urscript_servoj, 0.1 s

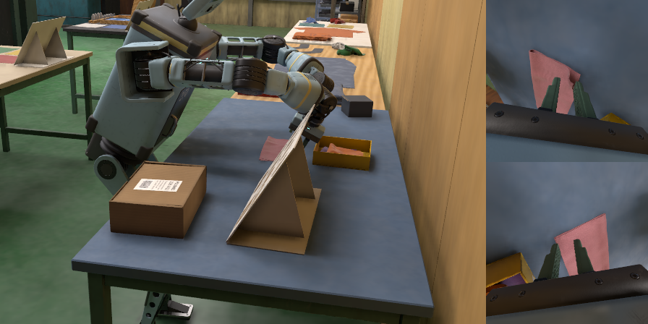R joints 122 17 -116 70 127 -83 -45, 515 -105 42, -41 9 -91, -91 1 41, 24. L joints 117 29 -108 78 127 -77 -46, 501 121 42, -40 -33 -85, 91 -1 -42, 24. Torso joints 416. Base. Camera 646 -1947 662, -15 93 -34, 98 18 3
servoj([2.1254, 0.2957, -2.0264, 1.2168, 2.2086, -1.4438, -0.7872]) # right
rq_move(199) # right
servoj([2.0412, 0.5122, -1.8871, 1.3699, 2.2177, -1.3366, -0.8099]) # left
rq_move(199) # left
set_torso([0.416])
set_base([0.000, 0.000, 0.0000])

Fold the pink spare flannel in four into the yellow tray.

servoj([2.1725, 0.3130, -2.0222, 1.2763, 2.1711, -1.4197, -0.7509]) # right
rq_move(185) # right
servoj([2.0968, 0.5157, -1.8976, 1.4217, 2.1621, -1.3321, -0.7689]) # left
rq_move(185) # left
